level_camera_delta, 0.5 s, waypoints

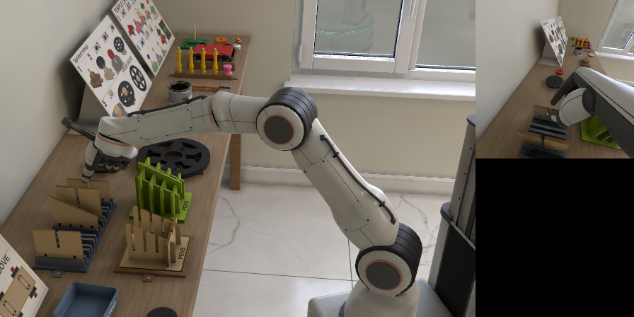R -378 905 1417, -49 86 13, 20 -4 98, 2, tips 21 49 176, 23 83 178, 9 62 105, -14 58 94, -30 56 84. Base. Camera 1023, 1 52 86, 100 -1 0

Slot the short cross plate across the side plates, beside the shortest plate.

R495511501500500500499t500500500i500500500m500500500r500500500l500500500 B500500500
